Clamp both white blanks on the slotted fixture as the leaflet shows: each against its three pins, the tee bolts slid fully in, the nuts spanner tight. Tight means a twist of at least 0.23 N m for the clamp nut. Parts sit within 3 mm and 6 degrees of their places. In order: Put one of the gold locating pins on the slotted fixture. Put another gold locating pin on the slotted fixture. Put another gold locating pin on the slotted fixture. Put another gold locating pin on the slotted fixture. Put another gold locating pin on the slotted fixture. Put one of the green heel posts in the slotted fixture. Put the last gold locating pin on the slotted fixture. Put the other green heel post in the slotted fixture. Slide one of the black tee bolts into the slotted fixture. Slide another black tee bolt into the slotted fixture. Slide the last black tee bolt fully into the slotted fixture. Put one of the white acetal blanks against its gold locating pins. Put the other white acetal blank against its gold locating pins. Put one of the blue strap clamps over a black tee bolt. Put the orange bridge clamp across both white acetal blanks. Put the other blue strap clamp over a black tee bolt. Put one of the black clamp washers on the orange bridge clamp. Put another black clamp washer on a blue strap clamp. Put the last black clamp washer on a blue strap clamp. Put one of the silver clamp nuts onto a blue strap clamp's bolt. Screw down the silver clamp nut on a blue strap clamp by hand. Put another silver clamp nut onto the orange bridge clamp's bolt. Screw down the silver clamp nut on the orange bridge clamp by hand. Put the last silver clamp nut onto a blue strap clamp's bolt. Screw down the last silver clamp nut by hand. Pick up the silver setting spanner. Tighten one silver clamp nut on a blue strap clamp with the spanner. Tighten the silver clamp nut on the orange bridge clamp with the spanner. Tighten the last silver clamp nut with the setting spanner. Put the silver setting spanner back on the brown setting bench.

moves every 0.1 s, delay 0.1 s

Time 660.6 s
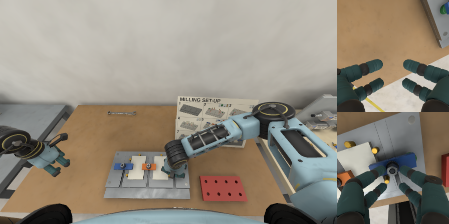C550 R507645284500600500596500471023t519480631i519520631m481520631r481480631e579568300 L389626287500600500582500442029t519523609i519477609m481477609r481523609e377549214 E500550

Rt500505500i500496500m500495500r500505500
Rt500504500i500496500m500496500r500504500
Rt500501500i500499500m500499500r500501500
Rt500506497i500490496m500490496r500510496
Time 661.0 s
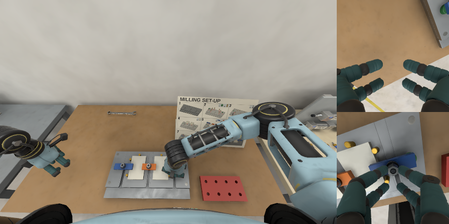C550 R507645284500600500596500471014t519485631i519516631m481514631r481486631e579568300 L389626287500600500582500442029t519523609i519477609m481477609r481523609e377549214 E500550

Rt500512494i500481491m500482491r500518491
Rt500514493i500478489m500480489r500520489
R500500499500504500500t500514494i500478489m500485492r500514492
R498499501500522500500t500515494i500476489m500485492r500515492
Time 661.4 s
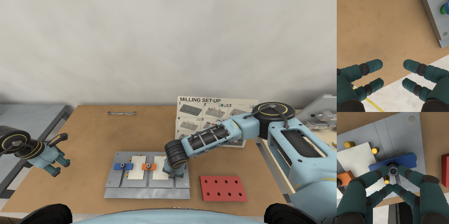C550 R507645284500600500596500471011t519487630i519515630m481505627r481494627e579568300 L389626287500600500582500442029t519523609i519477609m481477609r481523609e377549214 E500550

R495499503500544500500
R493499505500562500500m500485492
R492500507500572500500
R494500509500575500500
